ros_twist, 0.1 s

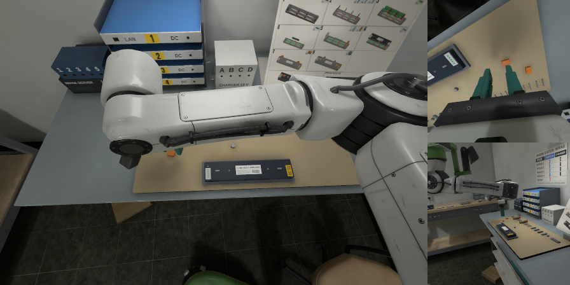R 627 374 76, 0 -1 -100, -9 100 -1, 32. Base. Head 18 65. Camera 500 214 473, 40 13 -91, 31 -95 0

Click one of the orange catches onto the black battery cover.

twist: {linear: {x: -0.009, y: 0.050, z: -0.066}, angular: {x: 0.02, y: 0.05, z: 0.32}}
gripper: {position: 0.032}
cmd_vel: {linear: {x: 0.000, y: 0.000}, angular: {z: 0.00}}
head: {pan: 0.00, tilt: 0.00}
